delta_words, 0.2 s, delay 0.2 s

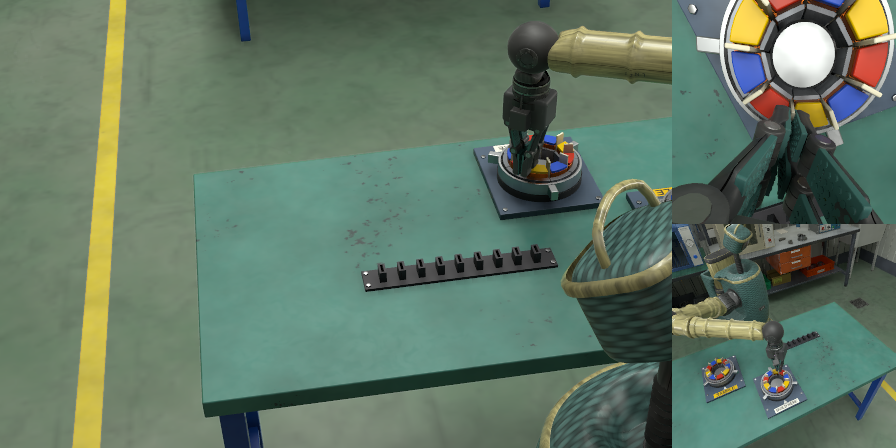R 275 1142 1630, -1 100 0, 84 1 -54, 2. Base. Camera 1234, -4 61 79, 100 6 0

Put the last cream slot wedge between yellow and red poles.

R up 12 open 11 B500500500
